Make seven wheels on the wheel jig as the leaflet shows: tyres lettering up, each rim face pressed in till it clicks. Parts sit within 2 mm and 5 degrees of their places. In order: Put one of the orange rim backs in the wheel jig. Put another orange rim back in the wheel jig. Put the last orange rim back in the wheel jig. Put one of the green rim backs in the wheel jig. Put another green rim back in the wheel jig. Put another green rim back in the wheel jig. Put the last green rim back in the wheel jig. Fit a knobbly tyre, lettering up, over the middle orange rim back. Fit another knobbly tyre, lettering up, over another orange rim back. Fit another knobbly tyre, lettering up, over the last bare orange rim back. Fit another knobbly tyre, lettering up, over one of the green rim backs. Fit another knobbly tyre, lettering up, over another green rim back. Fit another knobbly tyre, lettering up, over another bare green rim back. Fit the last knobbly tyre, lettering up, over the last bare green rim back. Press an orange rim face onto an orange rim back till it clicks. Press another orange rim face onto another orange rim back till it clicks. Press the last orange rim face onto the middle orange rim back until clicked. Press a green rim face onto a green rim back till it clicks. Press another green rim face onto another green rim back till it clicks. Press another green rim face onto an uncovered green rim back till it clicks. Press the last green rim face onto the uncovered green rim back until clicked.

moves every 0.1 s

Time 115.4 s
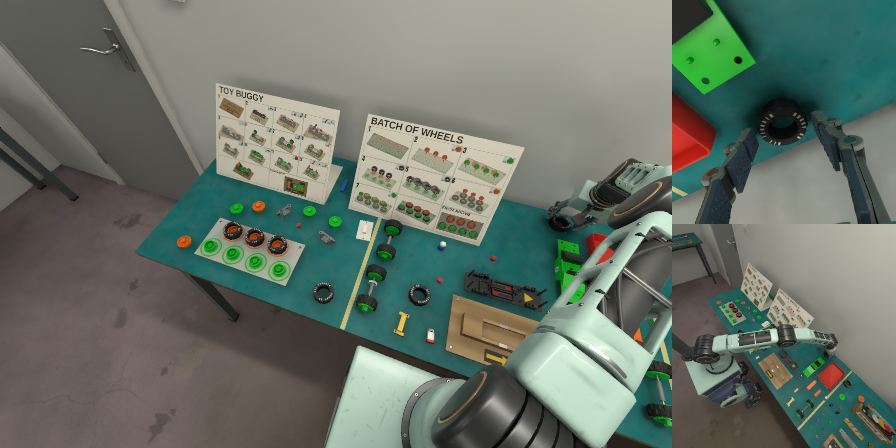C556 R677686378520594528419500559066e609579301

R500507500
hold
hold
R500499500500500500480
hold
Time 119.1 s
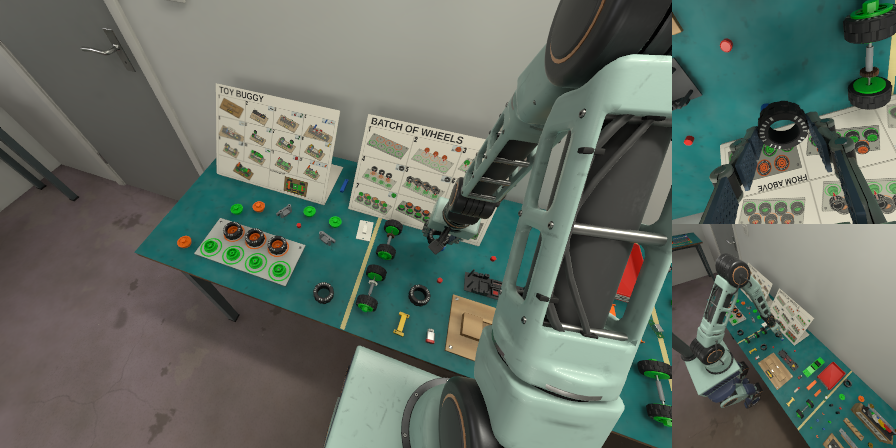C556 R567668353513594532408499539054e548520301

R445500501499497500500
R444500501500498500500
R445500501500498500500
R444500502500497500500
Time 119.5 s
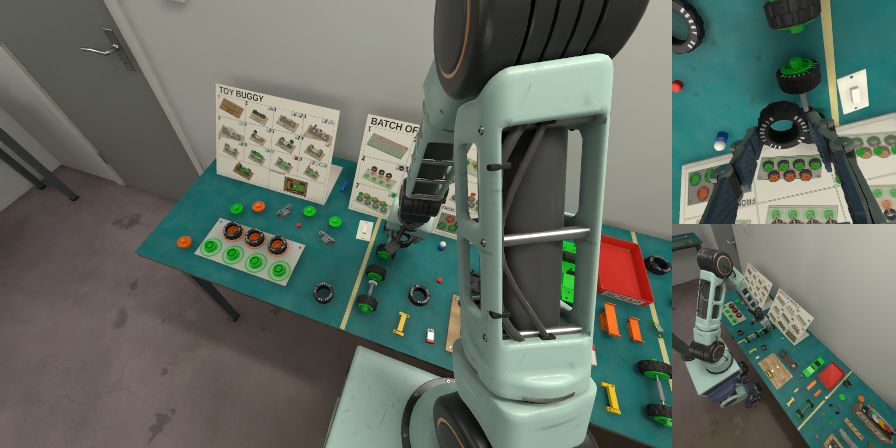C556 R543668353512594532406500535054e526520300

R445500502500497500500
R444500501500497501500
R444500501501497501500
R445500501500497500500
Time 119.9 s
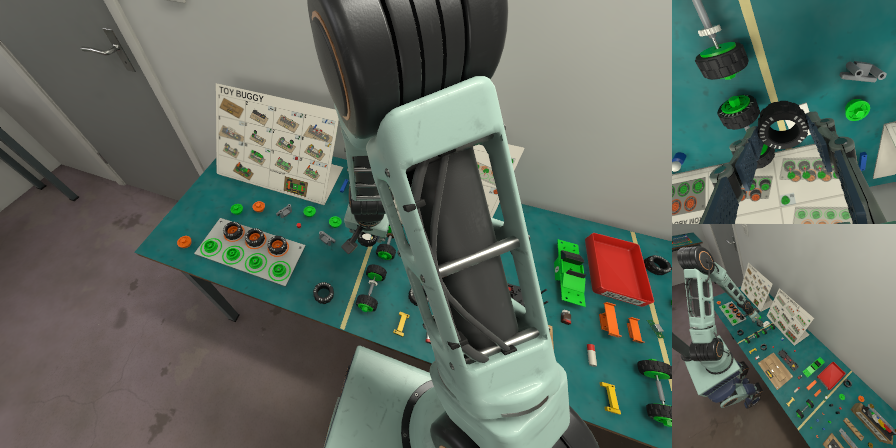C556 R519668354510594533405499531054e507522294

R445500501500497500500
R445500501500497500500
R445500501500497500500
R445500501500497500500
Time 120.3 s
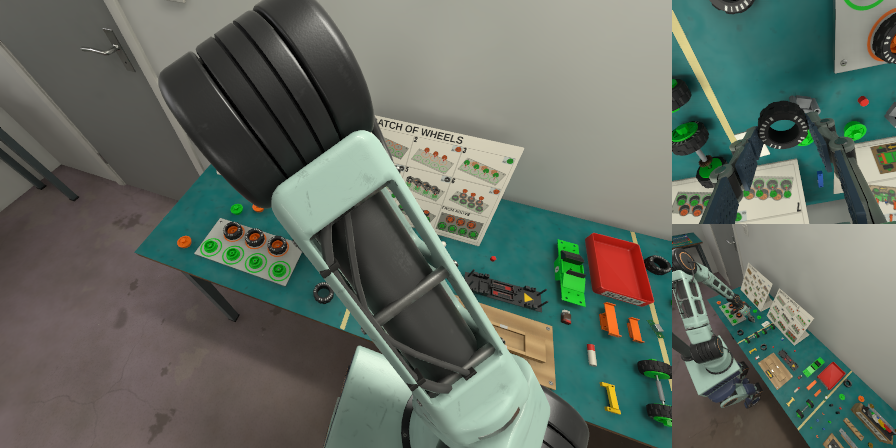C556 R495668355509594533404500527054e489528285

R446500501
R446500501501498501500
R446500501501497501500
R445500501500497500500e474521481
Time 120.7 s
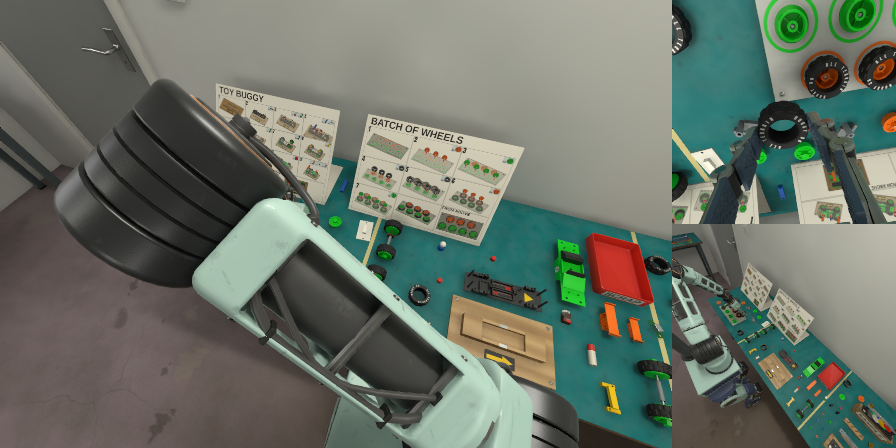C556 R471668355508594534403500524054e476535276

R445500501500497500500e476523483
R445500501500497500500
R447499502501497501500
R446499502501497501500
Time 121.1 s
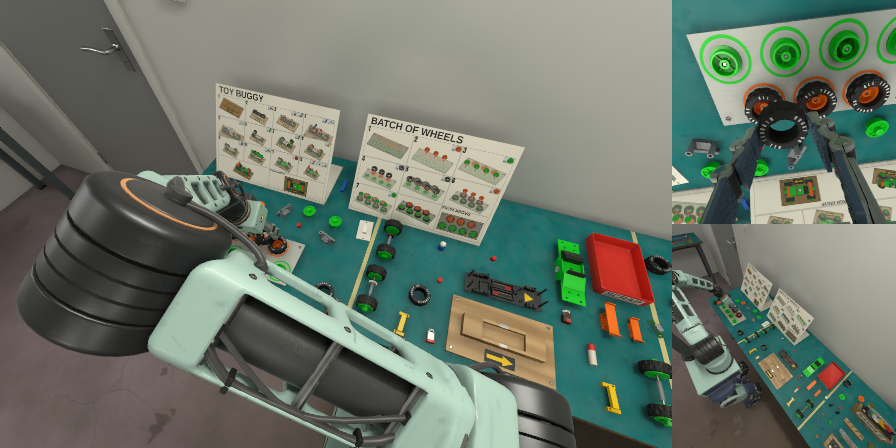C556 R448668356507594534402500520054e466545270

R445500501500497501500
R445500501500497500500
R445500502500497501500
R446503502501497501500
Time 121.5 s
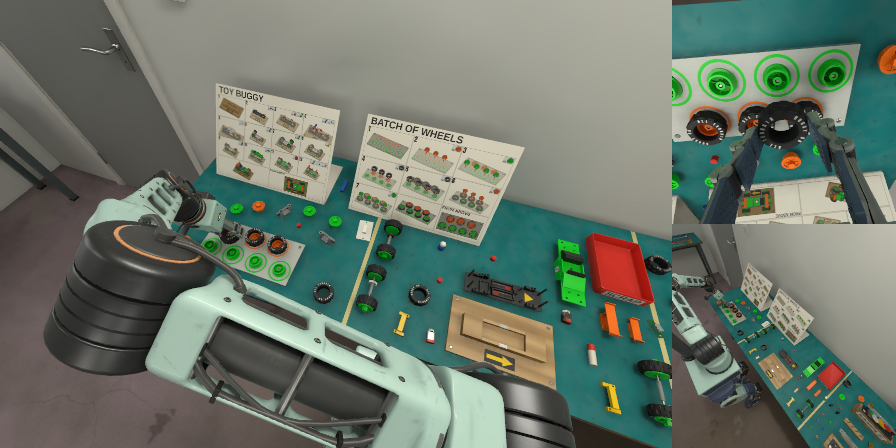C556 R423668356506594534401500516054e461558270

R450507502501497501500
R463516501500497501500
R478524501500497501500
R489523501500497501500
